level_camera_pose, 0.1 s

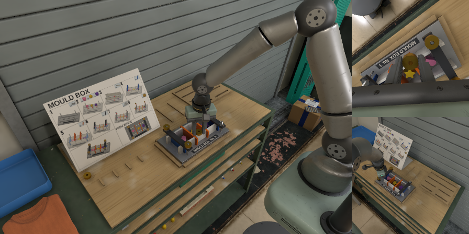R 91 662 698, 0 100 0, -98 0 -19, 28. Camera 807, 0 64 77, 100 0 0
R523666424500600500402500481028

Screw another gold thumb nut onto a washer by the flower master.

R534665435500600500417500444001
